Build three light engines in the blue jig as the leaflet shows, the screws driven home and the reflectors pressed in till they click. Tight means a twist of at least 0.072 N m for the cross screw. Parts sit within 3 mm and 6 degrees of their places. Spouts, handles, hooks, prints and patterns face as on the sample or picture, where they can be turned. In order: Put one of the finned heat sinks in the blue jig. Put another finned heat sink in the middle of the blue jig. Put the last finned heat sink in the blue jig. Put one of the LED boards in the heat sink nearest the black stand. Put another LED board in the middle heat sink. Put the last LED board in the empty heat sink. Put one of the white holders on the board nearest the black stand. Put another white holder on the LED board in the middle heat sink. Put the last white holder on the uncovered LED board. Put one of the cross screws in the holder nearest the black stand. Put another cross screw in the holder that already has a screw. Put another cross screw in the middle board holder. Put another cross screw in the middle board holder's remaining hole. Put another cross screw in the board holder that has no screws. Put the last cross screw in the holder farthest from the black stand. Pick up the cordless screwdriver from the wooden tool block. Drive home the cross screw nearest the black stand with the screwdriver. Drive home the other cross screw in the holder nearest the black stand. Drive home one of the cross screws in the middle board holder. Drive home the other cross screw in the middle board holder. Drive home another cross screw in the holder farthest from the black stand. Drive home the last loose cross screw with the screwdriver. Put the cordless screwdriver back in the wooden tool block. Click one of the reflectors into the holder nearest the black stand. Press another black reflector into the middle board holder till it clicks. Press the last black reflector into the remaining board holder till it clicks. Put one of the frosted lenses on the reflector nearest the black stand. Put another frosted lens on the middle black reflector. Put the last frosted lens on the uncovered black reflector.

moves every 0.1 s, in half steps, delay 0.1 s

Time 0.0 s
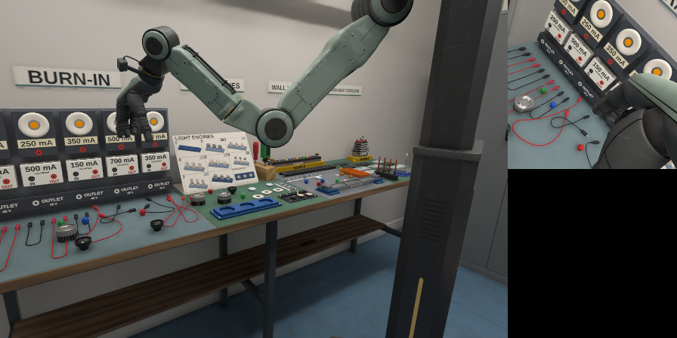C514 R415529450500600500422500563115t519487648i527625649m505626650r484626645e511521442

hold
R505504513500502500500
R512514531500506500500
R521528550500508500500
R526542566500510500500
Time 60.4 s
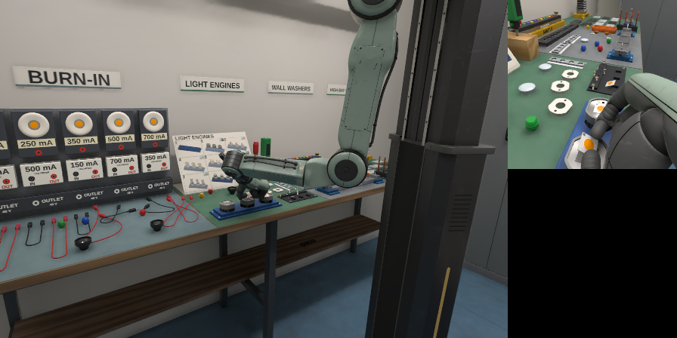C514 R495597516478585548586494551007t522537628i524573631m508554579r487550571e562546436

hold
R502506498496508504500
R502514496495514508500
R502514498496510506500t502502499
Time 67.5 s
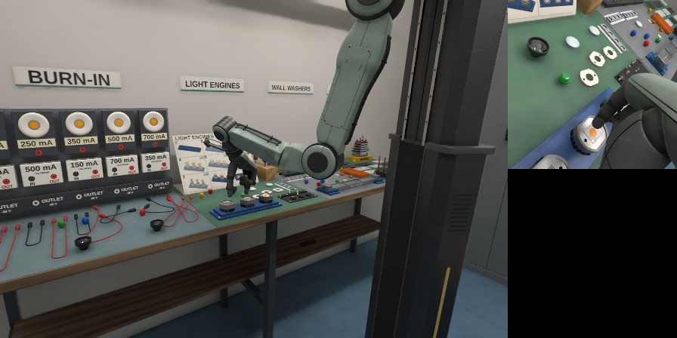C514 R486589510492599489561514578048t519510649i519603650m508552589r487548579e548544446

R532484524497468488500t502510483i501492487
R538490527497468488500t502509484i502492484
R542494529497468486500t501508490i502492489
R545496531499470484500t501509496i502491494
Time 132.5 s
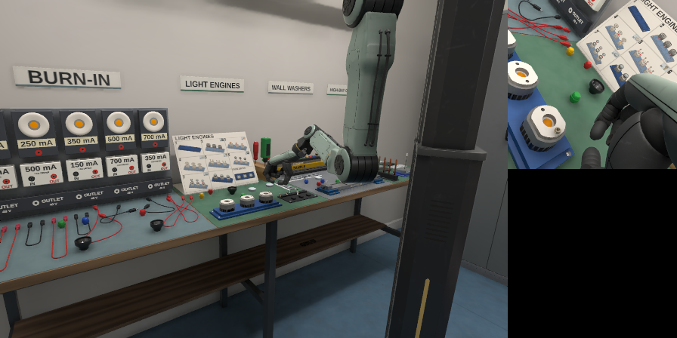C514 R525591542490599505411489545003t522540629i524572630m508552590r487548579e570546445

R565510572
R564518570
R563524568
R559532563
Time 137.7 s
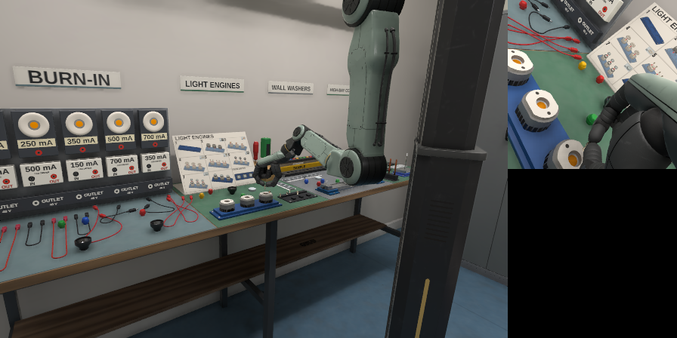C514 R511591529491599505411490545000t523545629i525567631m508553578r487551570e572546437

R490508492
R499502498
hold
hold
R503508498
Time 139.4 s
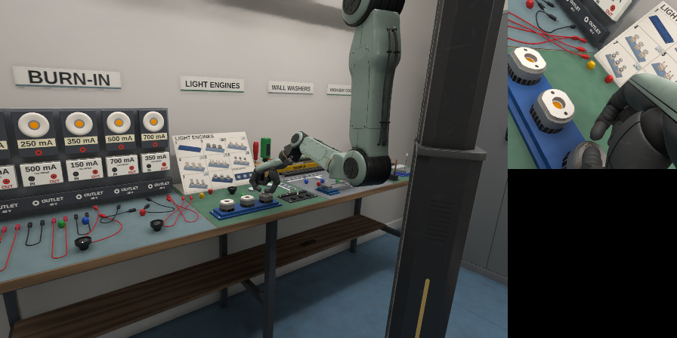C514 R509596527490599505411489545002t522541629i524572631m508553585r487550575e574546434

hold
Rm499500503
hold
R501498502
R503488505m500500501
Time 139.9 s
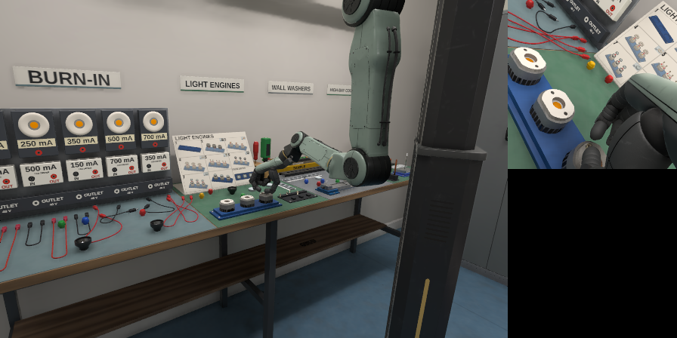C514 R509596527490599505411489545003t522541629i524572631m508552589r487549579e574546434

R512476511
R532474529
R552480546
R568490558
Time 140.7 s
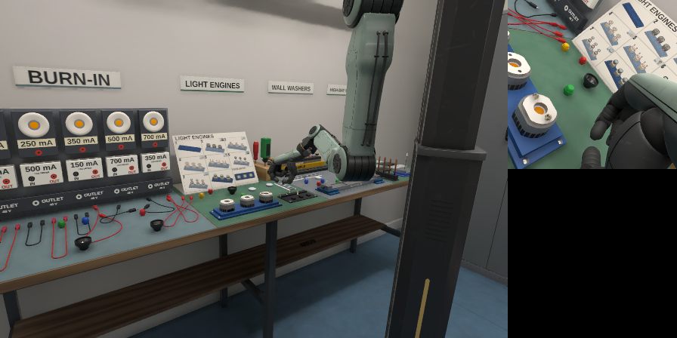C514 R530591545489599504411489545003t522541629i524572631m508552590r487549579e570546446

R572524564
R570532561
R564536556
R549534541
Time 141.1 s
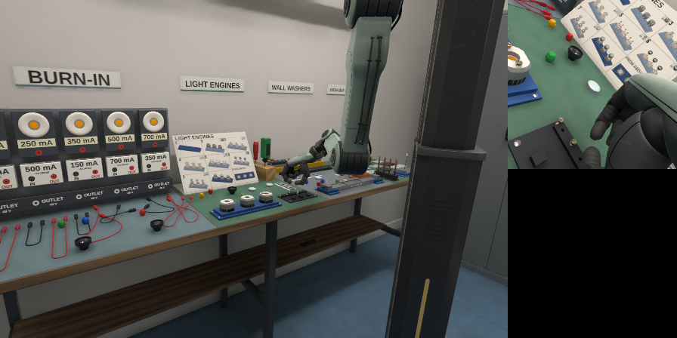C514 R546597559489599504411489545003t522541629i524572631m508552590r487549579e572545460

R531528527
R514514512
R504504502
hold
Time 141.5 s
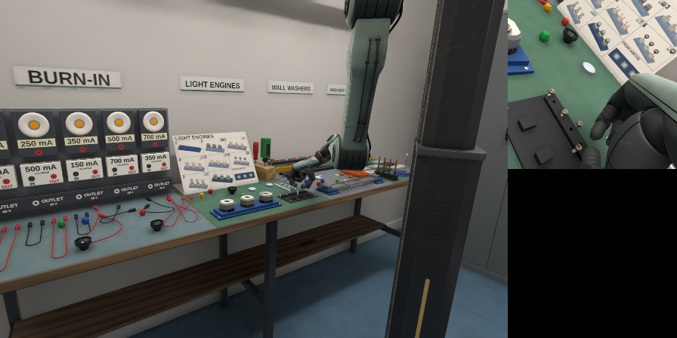C514 R552602564490599504411489545003t522541629i524572631m508552590r487549579e574544468

hold
R494510495502500499500
R489520491
R491522491
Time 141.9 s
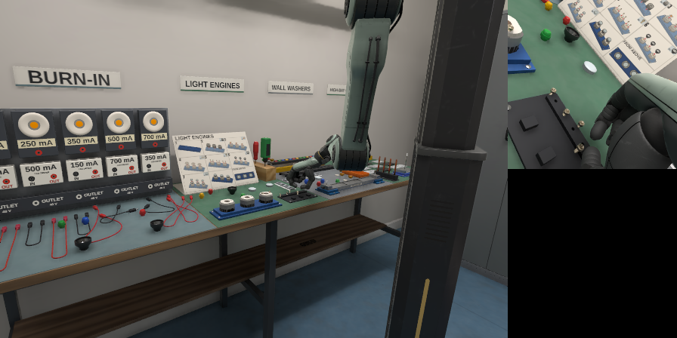C514 R551604563490599505411489545003t522541629i524572631m508552590r487549579e574544467

R497516495
R499510498
hold
hold
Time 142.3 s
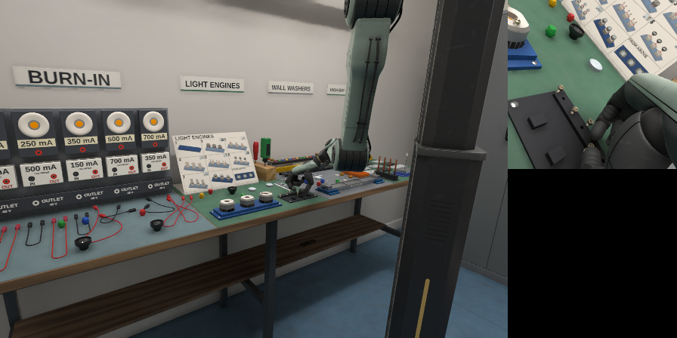C514 R551607562490599505411489545003t522541629i524572631m508552590r487549579e573544466

Rt500502500i500498500
Rt500505500i501495500
Ri501495500
Rt500504500i501494500
Rt500503500i500495500
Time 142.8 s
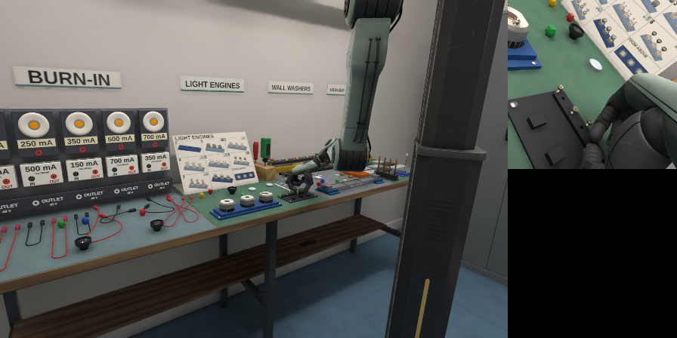C514 R551607563490599505411489545000t522545629i525568631m508552590r487549579e573544466

Rt500499499i500499499
Rt500502498i500497498m500500498r500500499
Ri501497497m500500496r500500496
Rt501504498i501496498
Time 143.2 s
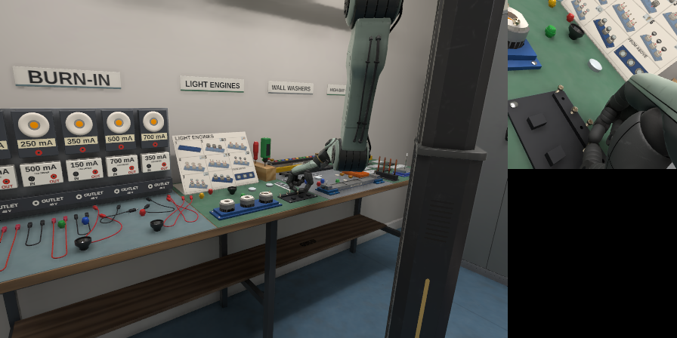C514 R551607563490599505411489545000t522544629i525566631m508552589r487549579e573544466

Rm500500496r500500497
Rt500503499i500498499m500500496r500500497
Rm500500496r500501497
hold
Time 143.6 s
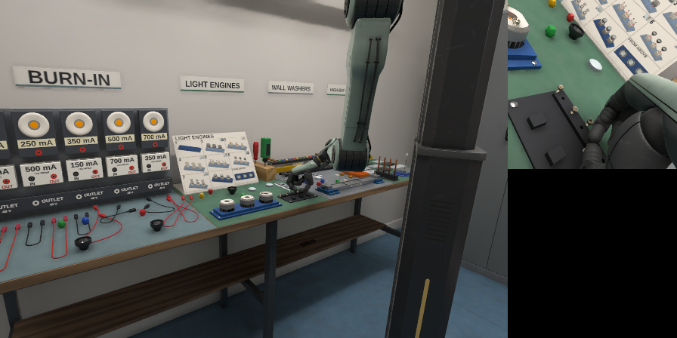C514 R551607563490599505411489545000t522544629i525566631m508553584r487549574e573544466

R500498500
R500492500
R500484500
R496476498
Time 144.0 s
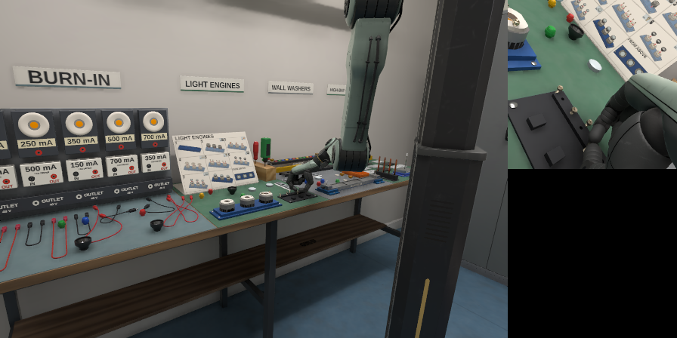C514 R551606563490599505411489545000t522545629i525566631m508552581r487550572e573544466

R491468494
R478456483
R463444472
R444446456
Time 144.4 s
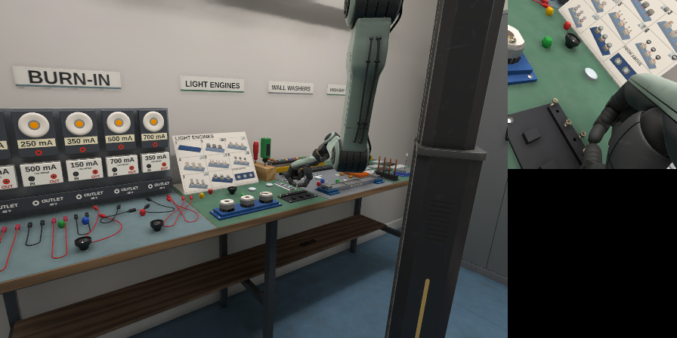C514 R548599561491599505411489545000t522545629i525566631m508552581r487550572e573545463

R428454443500500500500
R421468436t501503499m500500501
R417478434500500500500m500501500
R417488434t501504498i501497498m500501499r500500499
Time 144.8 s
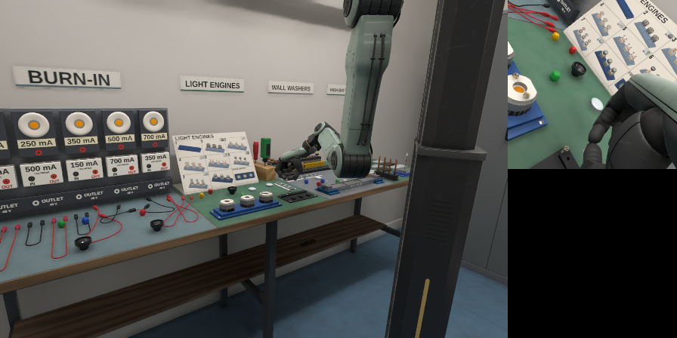C514 R534589550491599506411490545000t522545629i525566631m508552581r487550572e570546452

R417496434i501496498m500500498r500501498
R418506436m500500498
R417512434m500500498r500501498
R419518437
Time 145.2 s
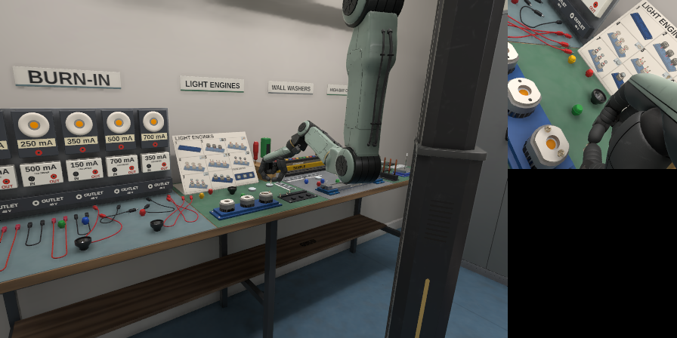C514 R516588535492600506411490545000t522545629i525566631m508553580r487551571e571546440

R424522441
R441522454
R460520467
R481512484
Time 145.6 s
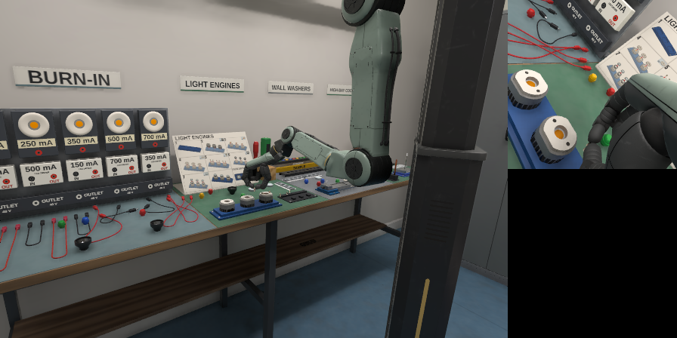C514 R500592522492600506411490545000t522545629i525566631m508553579r487551569e575546435

R495504496i500497499
Rt500503498
Ri500498499m500500501r500499502
R500502500m500500502
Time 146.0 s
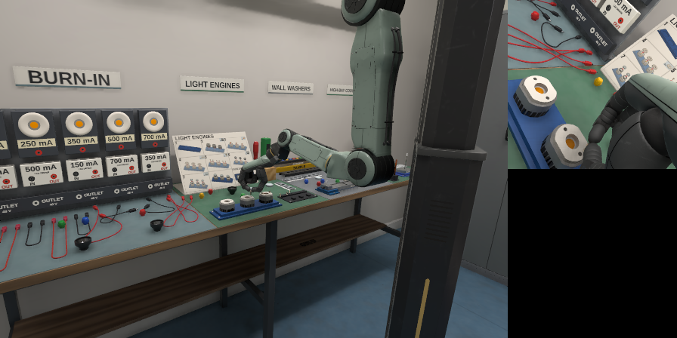C514 R497593520491599506411490545000t522545629i525566631m508553579r487551569e576546435

R503508498t501502499m500500503r500499502
R504514495498500501500r500499502
R502514496
R502510499
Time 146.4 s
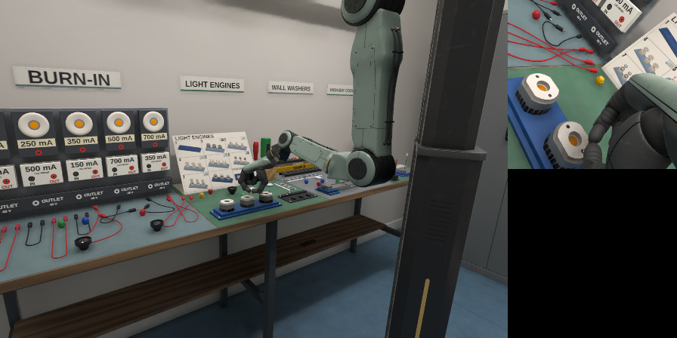C514 R498595520491599505411490545000t522545628i525567631m508553581r487550572e576546434

Rt500501500i500499500r500500499
R500502500t500499500i500501500
R500502500
Rt500498500i500502500
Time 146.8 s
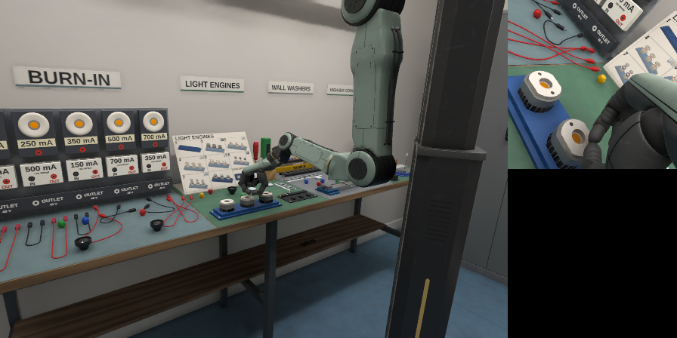C514 R498596520491599505411489545000t523545628i525567631m508553582r487549572e576546434

Rt500495500i499505499m500500503r500500504
Rt500496500r500499506
Rt500498500r500499506
Ri500501500m500500503
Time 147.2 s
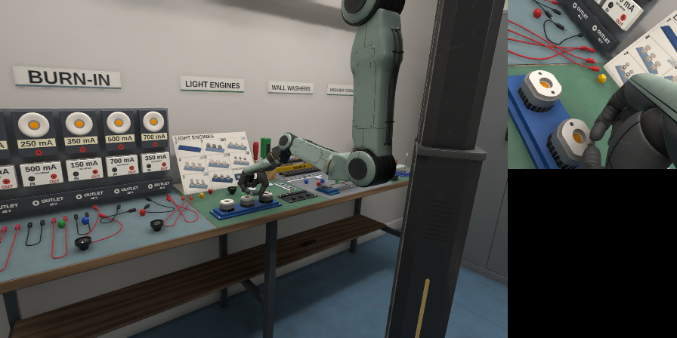C514 R498596520491599505411489545002t522541628i524571630m508553584r487549575e576546434

Rr500500502
Rm500500503
Rm500500502
Rm500500502
R500498500m500500502
R502486503
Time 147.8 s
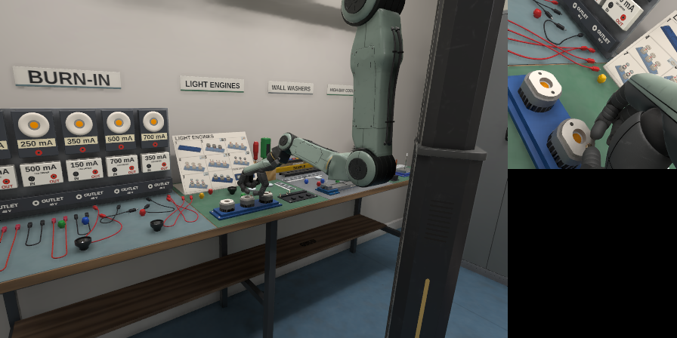C514 R498596520491599505411489545003t522540628i524572630m508553588r487548579e576546434

R510474510
R527468528
R544468545
R559476559
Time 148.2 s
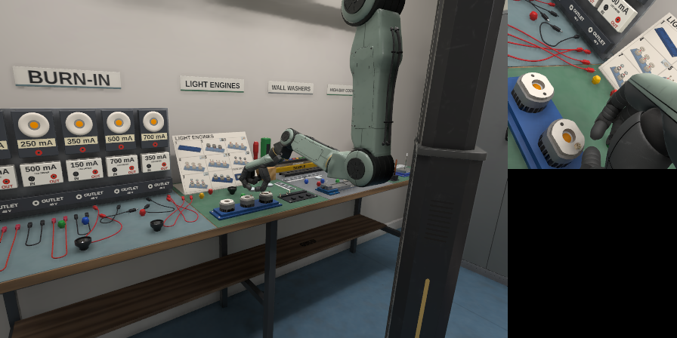C514 R501592522491599505411489545003t522540628i524572630m508553590r487548579e575546435

R566486566
R568496572
R570504571
R570510571
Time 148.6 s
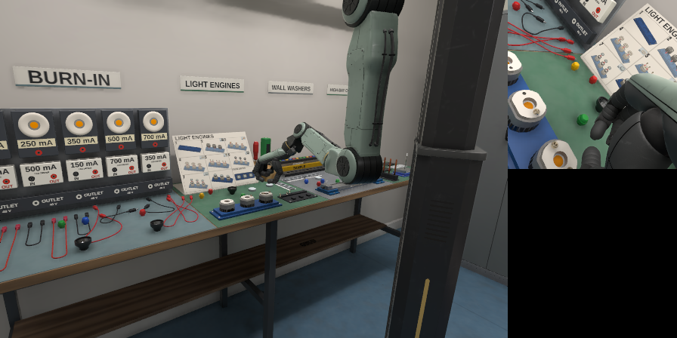C514 R514588537490599505411489545003t522540628i524572630m508553590r487548579e571546442

R568516569
R567524568
R566532566
R561538562
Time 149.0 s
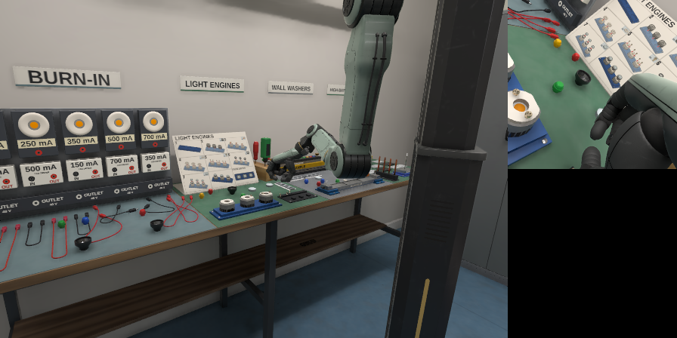C514 R529592552490599505411489545003t522540628i524572630m508553590r487548579e570546454

R555542557
R542538542
R526530526
R512516514502500499500
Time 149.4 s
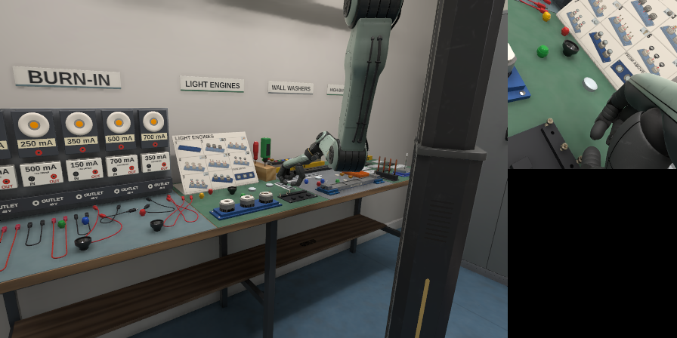C514 R541600564490599504411489545003t522540628i524572630m508553590r487548579e571544466

hold
hold
R499500498
hold
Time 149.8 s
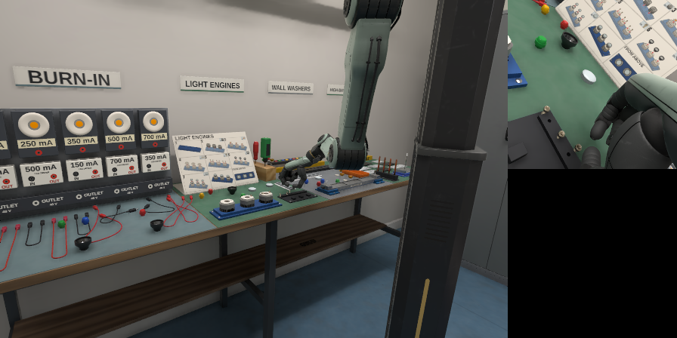C514 R543603566490599505411489545003t522540628i524572630m508553590r487548579e572544468

hold
R495508493
R492518489
R493520490
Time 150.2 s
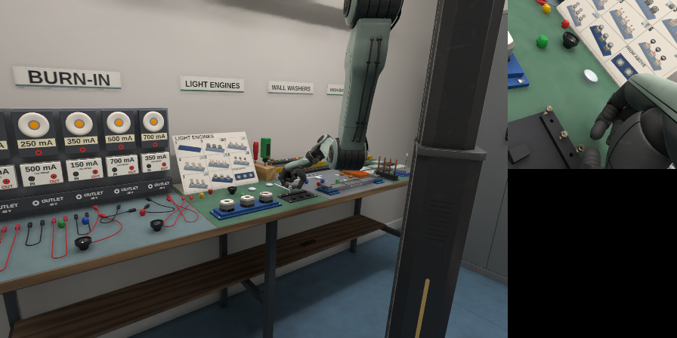C514 R542604565490599505411489545003t522540628i524572630m508553590r487548579e572544468

R498516497
R499510498
hold
hold
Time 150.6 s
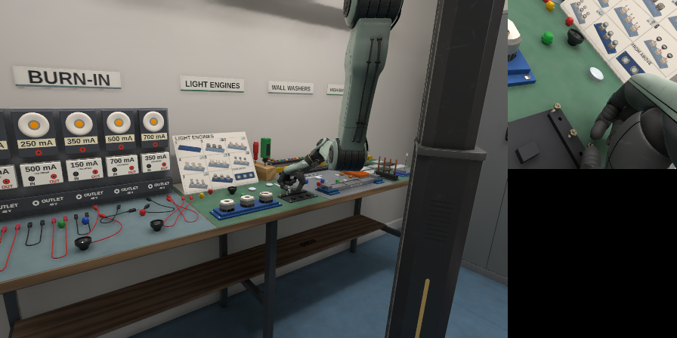C514 R542607564490599505411489545003t522540628i524572630m508553590r487548579e571544467

Rt500501500i500499500
Rt500505500i501495500
hold
Rt500504500i500495500
Rt500503500i500495500
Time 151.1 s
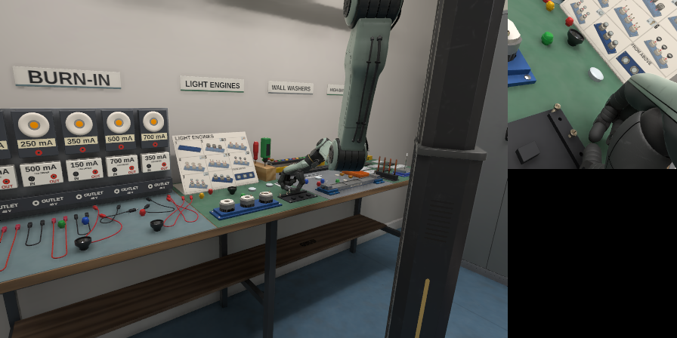C514 R542607564490599505411489545000t522545628i525568631m508553590r487548579e571544467

Rt500498500i499500500
Rt500501499i500498499m500500499r500500499
Rt501503498i501497498m500499496r500500496
Rt501504498i501496498
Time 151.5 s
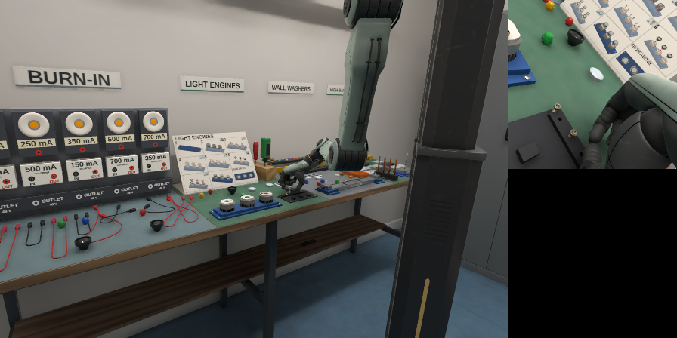C514 R542607564490599505411489545000t522544629i525567631m508553589r487548579e571544467

Rt500504498m500500496r500500496
Rm500500496r500500497
Rm500500496r500500497
Rm500500496r500501497
